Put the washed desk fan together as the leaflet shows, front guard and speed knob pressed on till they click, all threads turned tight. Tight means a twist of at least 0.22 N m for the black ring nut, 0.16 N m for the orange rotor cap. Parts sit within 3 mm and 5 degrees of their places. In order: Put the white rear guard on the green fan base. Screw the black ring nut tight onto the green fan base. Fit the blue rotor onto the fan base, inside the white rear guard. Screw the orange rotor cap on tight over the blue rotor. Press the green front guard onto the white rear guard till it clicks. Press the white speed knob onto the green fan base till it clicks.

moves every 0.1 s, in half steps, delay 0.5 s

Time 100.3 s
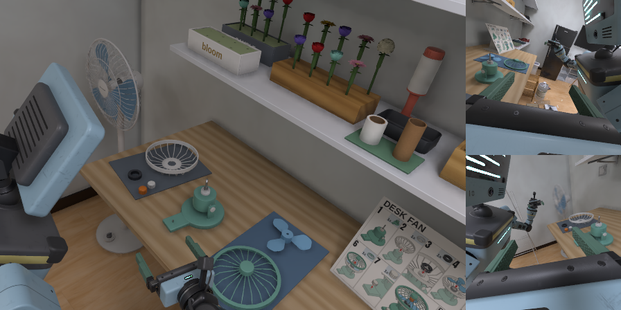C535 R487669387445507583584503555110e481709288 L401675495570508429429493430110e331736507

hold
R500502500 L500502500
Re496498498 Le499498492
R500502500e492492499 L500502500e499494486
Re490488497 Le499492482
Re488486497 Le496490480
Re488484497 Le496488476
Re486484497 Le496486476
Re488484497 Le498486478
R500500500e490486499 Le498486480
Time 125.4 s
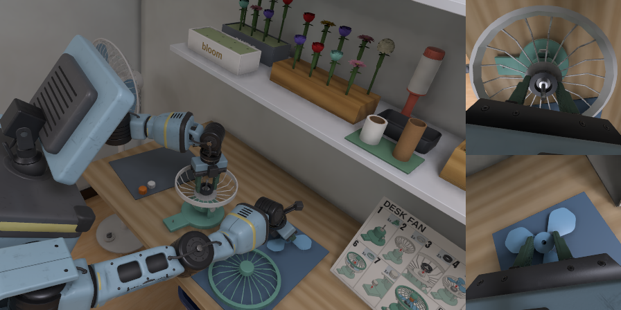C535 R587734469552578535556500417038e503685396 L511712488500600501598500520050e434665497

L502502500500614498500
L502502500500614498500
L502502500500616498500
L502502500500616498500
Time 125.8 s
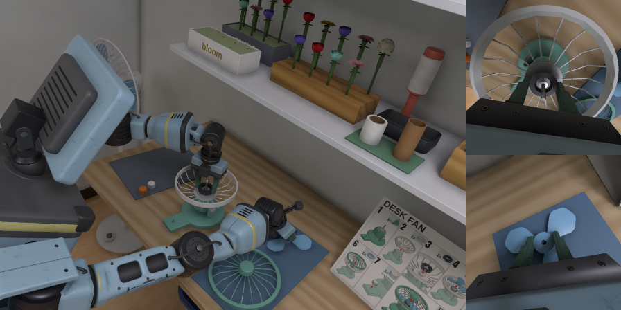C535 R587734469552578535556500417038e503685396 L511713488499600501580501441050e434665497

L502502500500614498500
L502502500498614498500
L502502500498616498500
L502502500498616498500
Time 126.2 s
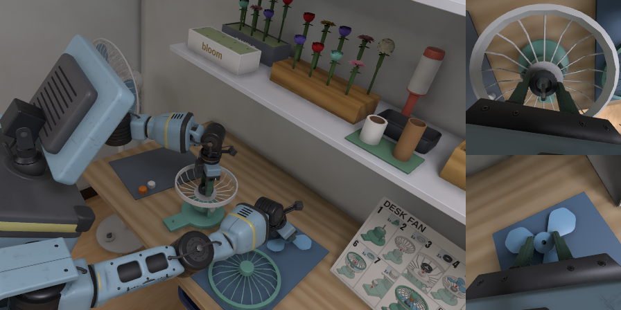C535 R587734469552578535556500417038e503685396 L511713488499600502509502400050e434665497

L502502500498614498500
L502502500498614498500
L502502500498614498500
L502502500498616498500
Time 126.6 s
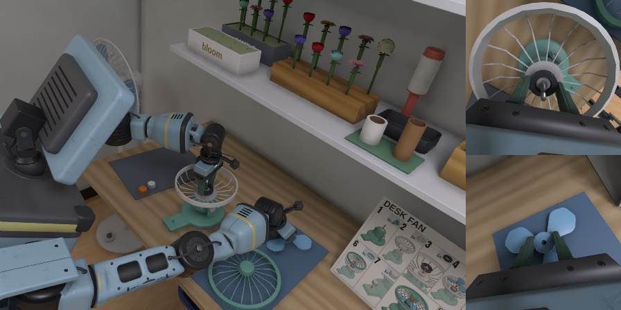C535 R587734469552578535556500417038e503686396 L511713488500600502431501427050e434665497

L502502500498616498500
L502502500498614496500
L502502500498614496500
L500502500498614496500
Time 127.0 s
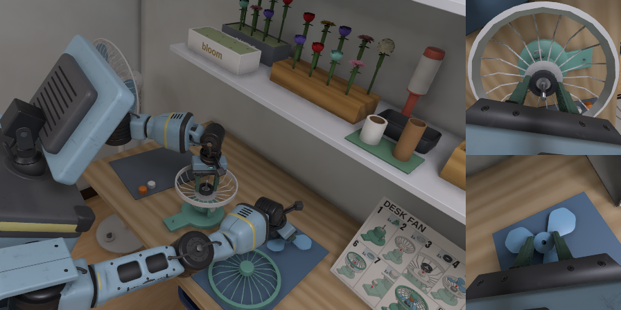C535 R587734469552578535556500417038e503685396 L511713488500600502400500503050e434665497

L500502500498606498500
L500502500498568498500
L500502500498526498500
hold
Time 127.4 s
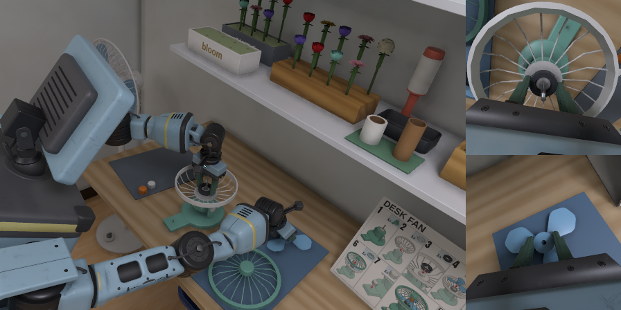C535 R587734469552578535556500417038e503685396 L511713488500600501436499577050e434665497

hold
L500502500498498500511
L500500500498488500500
L500498500498448500500
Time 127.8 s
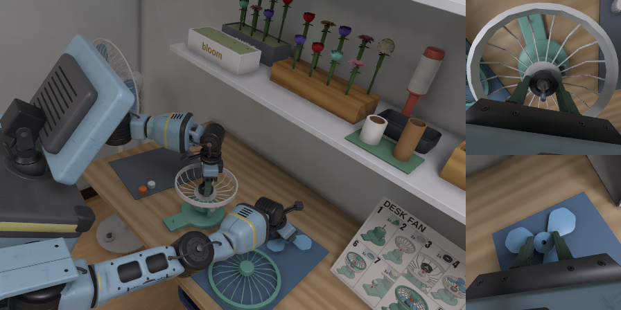C535 R587734469552578535556500417038e503685396 L511713488500600501490499600050e434665497

L502496500498406500500
L502498500498386500500
L500498498500382500500
L500500500500380500500
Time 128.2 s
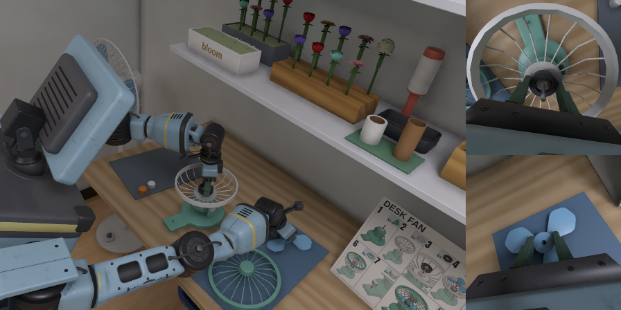C535 R587734469552578535556500417038e503686396 L511713488500600501491499600060e434665497

L500500500500380500500
L500500500500382500500
L500500500500382500500
L500500500498382502500
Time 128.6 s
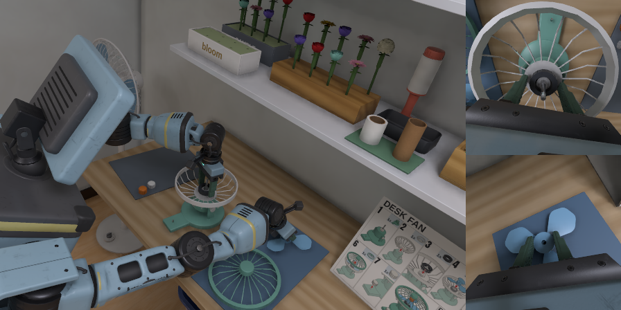C535 R587734469552578535556500417038e503685396 L511713488500600501431500572061e434665497

L500500500498382502500
L500500500500382500500
L498500500500380500500
L498500500500382502500
